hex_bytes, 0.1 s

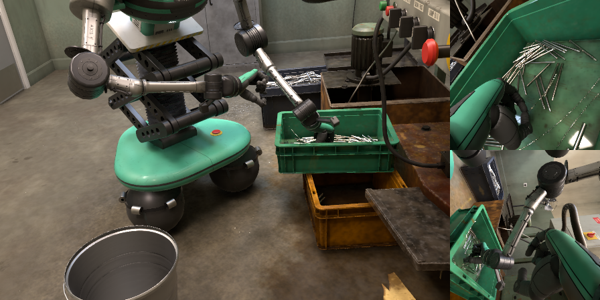R 83 475 1254, 78 61 12, 13 -34 93, 13, tips 18 27 106, 17 66 108, 6 43 74, -10 40 66, -21 39 59. L 288 749 1375, 0 100 -1, -67 -1 -74, 0, tips 17 -38 106, 19 -51 107, 7 -45 65, -10 -42 57, -22 -41 52. Camera 952, -5 46 89, 99 10 0

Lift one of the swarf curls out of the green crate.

800800800800800800DDB8008008008008008008008008008008008008008008007FF8027AC800800800FFF800800800800800800800800800800800800800800800
